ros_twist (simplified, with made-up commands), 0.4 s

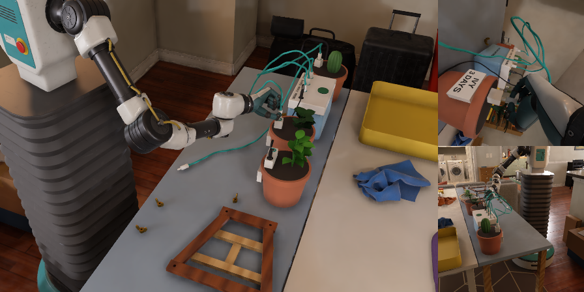R 426 -535 977, 43 -81 -41, 90 43 10, 0, tips 15 35 106, 19 57 108, 7 44 64, -10 43 57, -22 42 51. Base. Camera -688 -1110 1844, 62 46 -63, 61 -79 2

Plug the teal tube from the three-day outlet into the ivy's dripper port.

twist: {linear: {x: -0.011, y: 0.017, z: 0.026}, angular: {x: -0.03, y: -0.13, z: -0.02}}
gripper: {position: 0.012}
thumb: {thumb_x: -0.003, thumb_y: -0.056, thumb_z: 0.020}
index: {index_x: -0.011, index_y: 0.057, index_z: 0.024}
middle: {middle_x: 0.000, middle_y: -0.001, middle_z: 0.018}
ring: {ring_x: 0.000, ring_y: 0.000, ring_z: 0.012}
little: {little_x: 0.001, little_y: -0.008, little_z: 0.019}
cmd_vel: {linear: {x: 0.000, y: 0.000}, angular: {z: 0.000}}
